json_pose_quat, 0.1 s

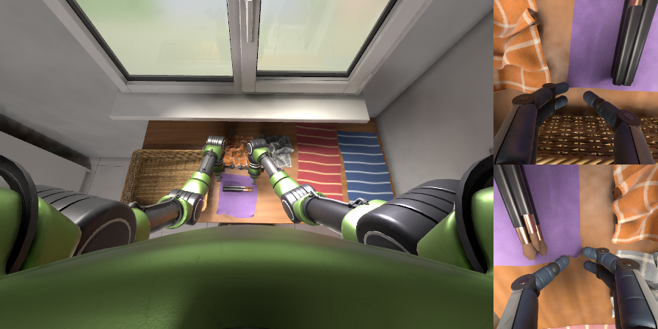R 399 -40 48, 2 0 -100, 100 -7 2, 19, tips 0 -18 145, 12 18 146, -12 19 146. L 414 143 50, 2 0 -100, -100 9 -2, 22, tips 0 20 145, 12 -19 147, -12 -19 147. Base. Head 0 69. Camera 90 0 1027, 36 0 -93, 0 -100 0
{"right": {"position": [0.399, -0.040, 0.048], "rotation": [0.008, 0.733, 0.681, 0.008], "gripper": 0.019, "thumb": [0.000, -0.018, 0.145], "index": [0.012, 0.018, 0.146], "middle": [-0.012, 0.019, 0.146]}, "left": {"position": [0.414, 0.143, 0.050], "rotation": [0.007, -0.674, 0.739, -0.007], "gripper": 0.022, "thumb": [0.000, 0.020, 0.145], "index": [0.012, -0.019, 0.147], "middle": [-0.012, -0.019, 0.147]}, "base": [0.000, 0.000, 0.000], "head": [-0.001, 1.200]}

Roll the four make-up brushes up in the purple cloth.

{"right": {"gripper": 0.022, "thumb": [0.000, -0.020, 0.146], "index": [0.012, 0.019, 0.146], "middle": [-0.012, 0.018, 0.147]}}
